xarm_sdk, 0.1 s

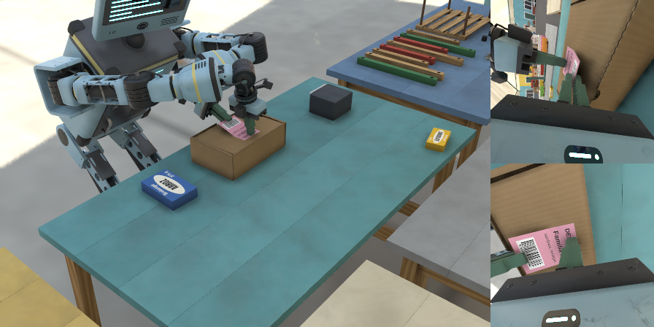R 650 29 103, -1 16 -99, 100 1 0, 0. L 553 27 111, 93 1 -37, -37 0 -93, 5. Base. Camera 1654 -1156 990, -55 63 -54, 76 65 -1
right.set_servo_cartesian([650.4, 29.5, 103.4, -179.8, -9.3, 90.8])
right.set_gripper_position(0)
left.set_servo_cartesian([552.8, 26.9, 110.6, -112.0, 0.2, -89.5])
left.set_gripper_position(42)
base.move(0.0, 0.0, 0.0)

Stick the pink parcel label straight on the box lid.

right.set_servo_cartesian([650.5, 29.5, 97.7, -179.4, -9.2, 90.8])
right.set_gripper_position(2)
left.set_servo_cartesian([552.8, 26.8, 110.6, -112.1, 0.2, -89.6])
left.set_gripper_position(109)
base.move(0.0, -0.1, 0.0)
